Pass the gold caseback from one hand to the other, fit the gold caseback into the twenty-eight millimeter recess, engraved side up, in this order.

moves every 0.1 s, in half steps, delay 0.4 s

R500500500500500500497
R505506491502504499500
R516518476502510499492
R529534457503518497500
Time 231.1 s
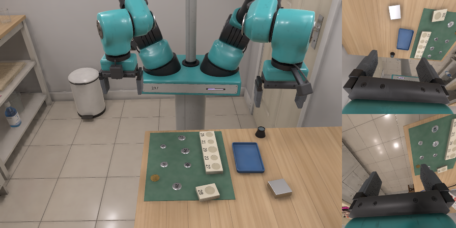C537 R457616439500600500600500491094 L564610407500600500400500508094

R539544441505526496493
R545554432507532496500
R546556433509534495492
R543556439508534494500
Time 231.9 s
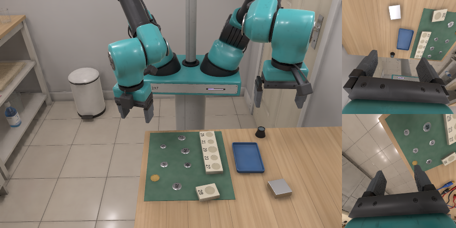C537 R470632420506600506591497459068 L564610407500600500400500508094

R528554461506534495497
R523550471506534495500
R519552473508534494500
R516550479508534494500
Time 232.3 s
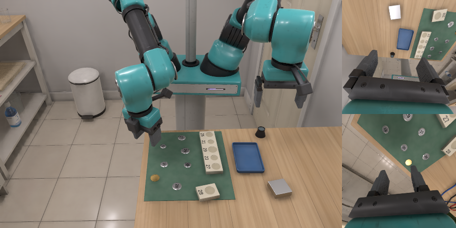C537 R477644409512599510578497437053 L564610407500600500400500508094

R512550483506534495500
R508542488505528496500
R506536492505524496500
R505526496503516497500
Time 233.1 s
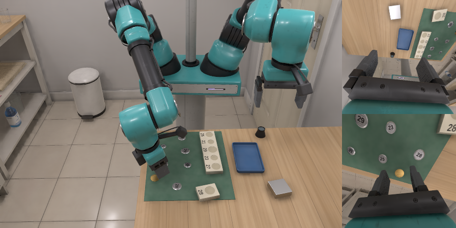C537 R483663401523597511543500410050 L564610407500600500400500508094

hold
hold
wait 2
R497504503500500500486
R497510505
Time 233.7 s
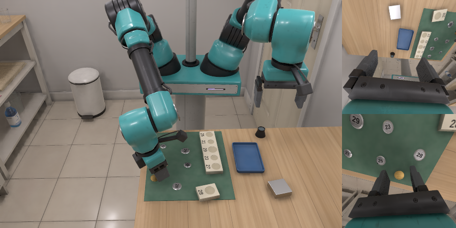C537 R483664401523597511542500409050 L564610407500600500400500508094

R498518504
R498522501
R498522501
R500516500
R500510500
R500504500
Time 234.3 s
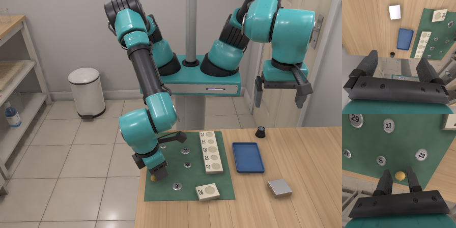C537 R482667402523597511542500409036 L564610407500600500400500508094

R500502500
hold
hold
R500502500500500500489
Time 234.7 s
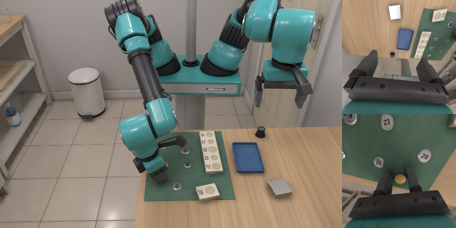C537 R482670402523597511542500409036 L564610407500600500400500508094

hold
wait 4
R500502500500500500496
hold
hold
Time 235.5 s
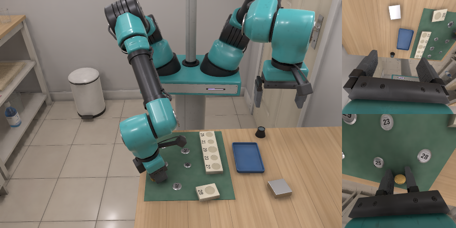C537 R482670402523597511543500409028 L564610407500600500400500508094

R500488500 L487508497501500507500
R501472502502502499500 L475518495501500517500
R504454502504504486500 L462526492502500524500
R508446501505506472500 L455528490503500531496
R510446499506508466500 L451530488503500534500
R513446500507510465500 L453528490503500534496
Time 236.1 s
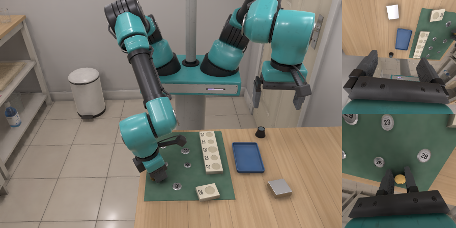C537 R482667402524597511542500409027 L561612406494600500401494508094

R511450501507510465500 L452526493504500533500
R511452501506510464500 L452524493504500533496
R514452501506510461500 L452524493503500534500
R514454501508510462500 L454522494503500534496
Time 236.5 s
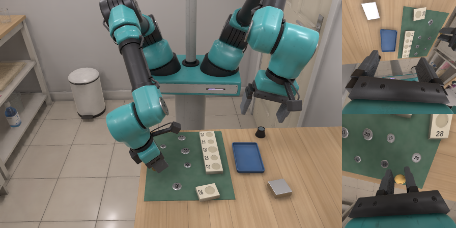C537 R485655402545588513536495407027 L551618404470595502405470508086

R514458501506508464500 L455518493503500534500
R516460500506508464500 L455516493503500534496
R514462498506510464500 L458514496503500534500
R516466500508510462500 L458516496503500534496
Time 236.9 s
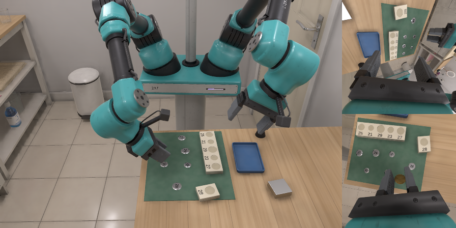C537 R488645403568572512527491404027 L540623403448585505415447507078

R516468500509510464500 L458512496503500534500
R516470500506510464500 L456512497504500536496
R514472501506510464500 L459508498504500536500
R513474500506508464500 L462508498504500533496
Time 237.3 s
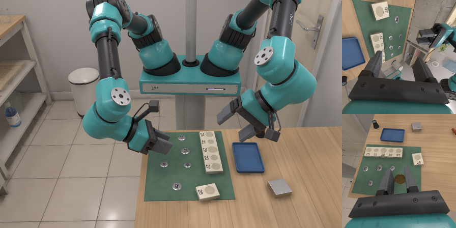C537 R491637403585551510518489402027 L531626402428569506431428506070

R513476500506508464500 L460504499503500534500
R514480498507510465500 L460504499503500534496
R514482498507510465500 L463502499503500534500
R512482498506510464500 L463502499503500534496
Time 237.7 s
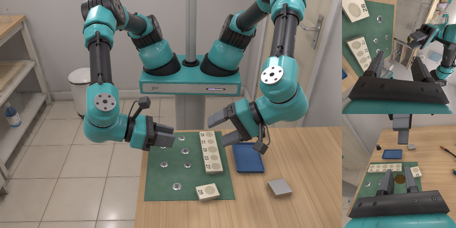C537 R494631403596526505508490401027 L521629401413549508452413504062

R512484498506510464500 L464498501503500534500
R510490497506508464500 L466498500504500533496
R509492498506506469500 L473496502503500529500
R504494499504506476500 L478496502502500522500
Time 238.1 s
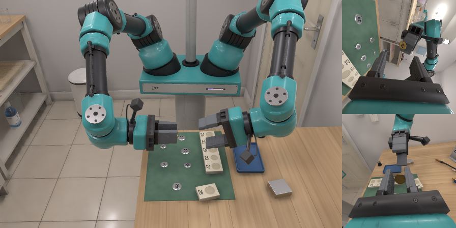C537 R497627403600500499499494400027 L513629401404525508475403503054

R503496500503504485500 L486498502502500514500
R502500499502502490500 L493500501501500510500
hold
L500500500501500502497
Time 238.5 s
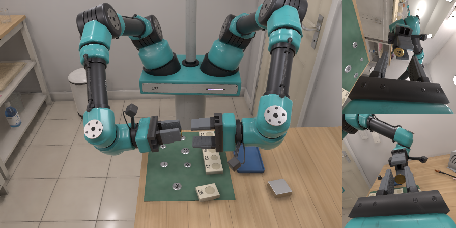C537 R499624402597478493493499400027 L507628401400504508496400500050

hold
hold
hold
hold
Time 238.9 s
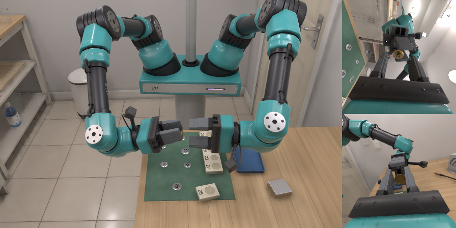C537 R499624402596474492492500400027 L506628402400500508500400500050

hold
L494502499499502498488
L490502498
L484504500
L483502501500502500500
L483502501
L487500500
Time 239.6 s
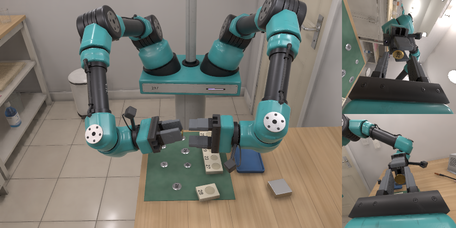C537 R499624402596474492492500400027 L505628401400500509500400500040

L493500501
L496500501
hold
hold
